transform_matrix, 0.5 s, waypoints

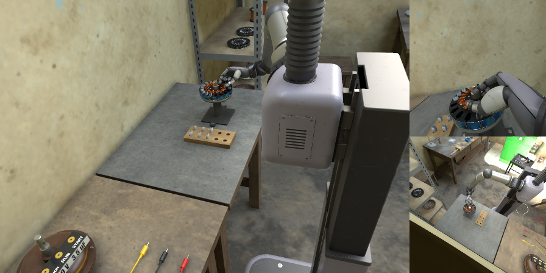R 361 -473 966, 47 80 -39, 89 -42 19, 8, tips 13 24 104, 13 54 105, 5 37 62, -9 34 54. Base. Camera 27 624 1586, 30 -73 -61, -95 -30 -11
matrix: 0.008 0.885 0.465 0.361 0.432 -0.422 0.797 -0.473 0.902 0.195 -0.386 0.966; gripper: 0.008; thumb: 0.013 0.024 0.104; index: 0.013 0.054 0.105; middle: 0.005 0.037 0.062; ring: -0.009 0.034 0.054
base: 0.000 0.000 0.000

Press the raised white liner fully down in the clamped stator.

matrix: 0.024 0.886 0.463 0.359 0.404 -0.432 0.806 -0.473 0.914 0.167 -0.368 0.953; gripper: 0.009; index: 0.013 0.053 0.105; middle: 0.006 0.037 0.062; ring: -0.008 0.034 0.057
